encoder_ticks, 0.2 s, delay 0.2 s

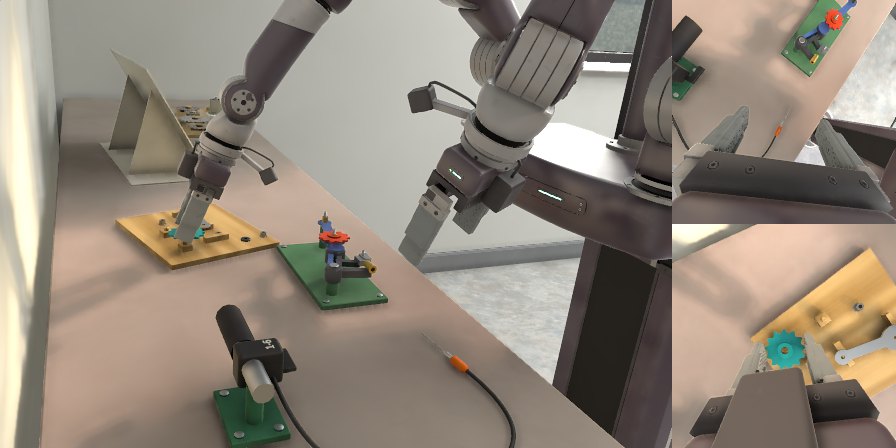R joints 7 37 39 69 1 12 0, 583 -253 50, 38 -4 -92, -14 -99 -1, 55. L joints 8 -1 38 116 48 36 68, 351 132 171, 8 -42 -90, -90 -43 13, 94. Torso joints 750. Base. Camera 718 709 419, -36 -87 -34, -93 35 7
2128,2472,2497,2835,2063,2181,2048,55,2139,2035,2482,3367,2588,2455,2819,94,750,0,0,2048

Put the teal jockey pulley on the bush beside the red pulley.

2129,2253,2547,3024,2067,2162,2043,45,2139,2034,2482,3367,2589,2455,2820,94,750,0,0,2048
